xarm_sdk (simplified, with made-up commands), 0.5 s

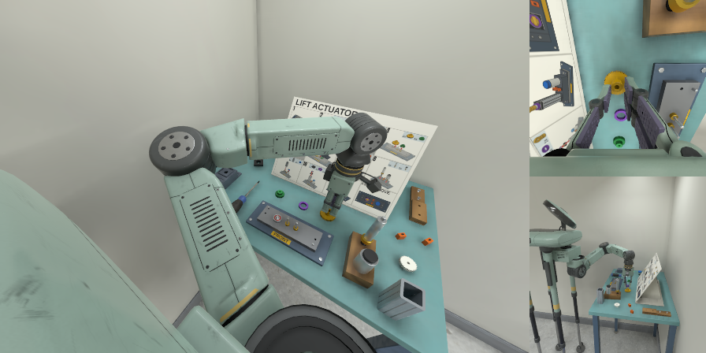R 621 52 51, 0 0 -100, -100 0 0, 21. Base. Camera 226 45 486, 62 40 -68, 54 -84 0
arm.set_servo_cartesian([620.5, 52.1, 51.3, 179.9, 0.1, -89.7])
arm.set_gripper_position(151)
base.move(0.0, 0.0, 0.0)

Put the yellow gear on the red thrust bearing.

arm.set_servo_cartesian([621.4, 52.6, 27.5, 179.9, 0.1, -89.8])
arm.set_gripper_position(236)
